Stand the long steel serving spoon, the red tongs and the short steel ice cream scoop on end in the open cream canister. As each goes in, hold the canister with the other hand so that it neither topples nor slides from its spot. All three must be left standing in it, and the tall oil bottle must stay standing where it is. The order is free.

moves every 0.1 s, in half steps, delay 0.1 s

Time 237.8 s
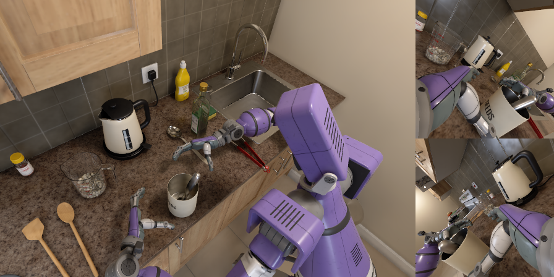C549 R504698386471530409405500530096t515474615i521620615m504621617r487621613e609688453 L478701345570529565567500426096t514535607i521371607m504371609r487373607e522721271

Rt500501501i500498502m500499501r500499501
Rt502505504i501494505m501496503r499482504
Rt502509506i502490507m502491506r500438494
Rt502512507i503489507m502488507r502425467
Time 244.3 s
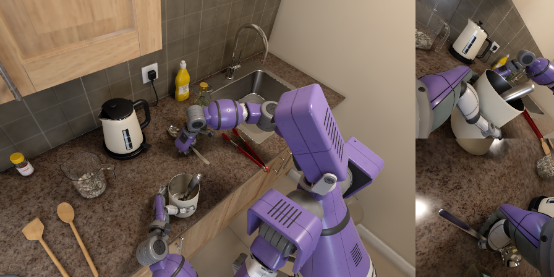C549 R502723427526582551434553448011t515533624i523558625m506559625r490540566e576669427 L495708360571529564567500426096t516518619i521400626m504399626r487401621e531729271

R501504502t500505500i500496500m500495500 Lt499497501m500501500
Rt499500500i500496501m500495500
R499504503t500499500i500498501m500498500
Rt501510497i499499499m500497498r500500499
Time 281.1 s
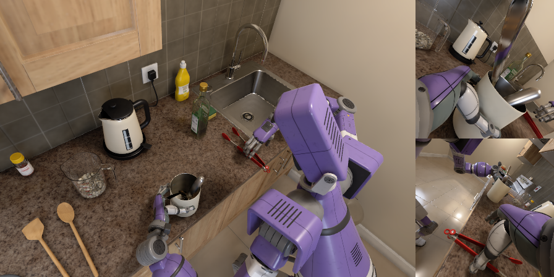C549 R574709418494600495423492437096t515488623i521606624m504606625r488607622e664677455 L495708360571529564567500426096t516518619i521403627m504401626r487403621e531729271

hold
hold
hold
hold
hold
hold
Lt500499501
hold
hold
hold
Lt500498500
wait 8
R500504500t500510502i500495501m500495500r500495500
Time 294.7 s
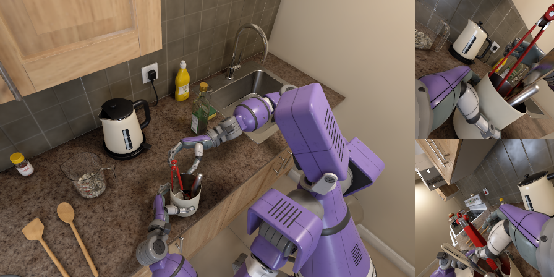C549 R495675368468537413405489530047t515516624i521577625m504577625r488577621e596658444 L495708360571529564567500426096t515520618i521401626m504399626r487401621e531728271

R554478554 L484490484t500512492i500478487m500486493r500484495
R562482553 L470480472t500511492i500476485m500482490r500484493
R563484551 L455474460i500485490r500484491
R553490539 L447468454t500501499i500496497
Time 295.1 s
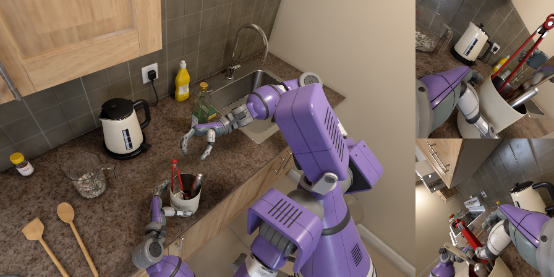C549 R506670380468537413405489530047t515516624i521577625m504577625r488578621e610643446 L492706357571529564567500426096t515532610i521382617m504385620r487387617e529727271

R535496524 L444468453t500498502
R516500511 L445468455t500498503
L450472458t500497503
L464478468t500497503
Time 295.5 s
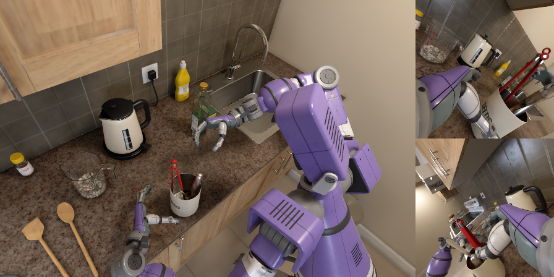C549 R514668386468537413405489530047t515516624i521577625m504577625r488578621e619635445 L481699347571529564567500426096t515532610i521378614m504378616r487378612e523721270

L473484477t500497502
L488492489
hold
hold
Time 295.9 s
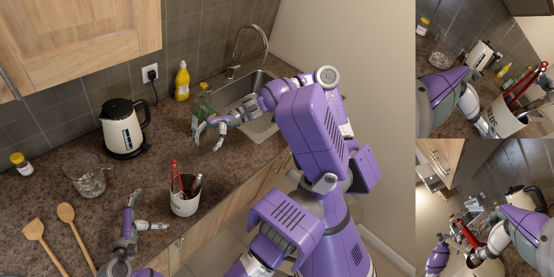C549 R514668386468537413405489530047t515516624i521577625m504577625r488578621e619634445 L475695341571529564567500426096t515529613i521378614m504378615r487377612e519717270

hold
hold
hold
hold
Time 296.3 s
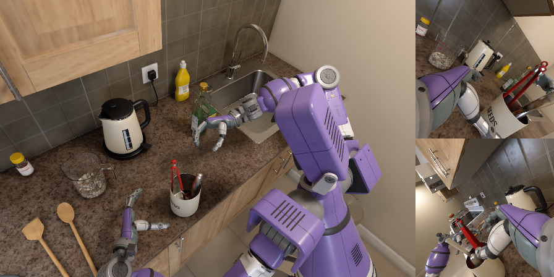C549 R514668386468537413405489530047t515516624i521577625m504577625r488578621e619634445 L475695341571529564567500426096t515529613i521378614m504378615r487377612e519717270

hold
hold
hold
hold
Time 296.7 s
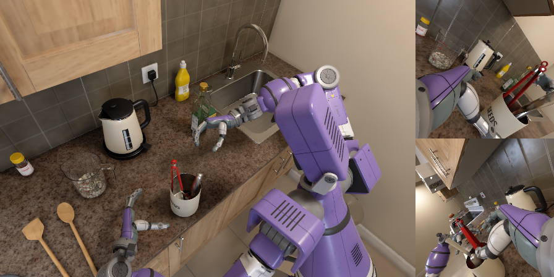C549 R514668386468537413405489530047t515516624i521577625m504577625r488578621e619634445 L475696341571529564567500426096t515529613i521378614m504378615r487377612e519717270

done
